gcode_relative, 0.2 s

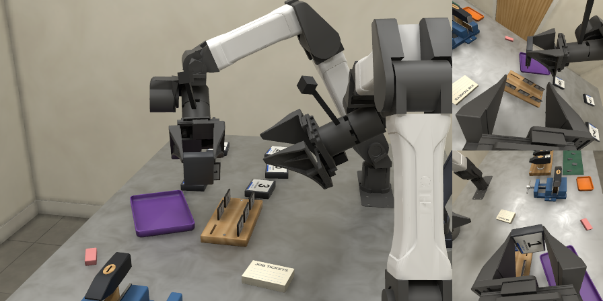R 402 -31 166, -19 79 -58, 97 24 1, 54. L 277 -47 184, 88 4 -47, 17 -95 24, 75. Camera 189 864 512, 17 -92 -34, -99 -17 -3

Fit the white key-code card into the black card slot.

T1 G91 G1 X-1.8 Y-1.7 Z14.2 A-3.8 B-10.7 C7.1 S44.3
T2 G91 G1 X-1.9 Y-0.1 Z3.9 A0.5 B0.1 C-0.1 S75.0
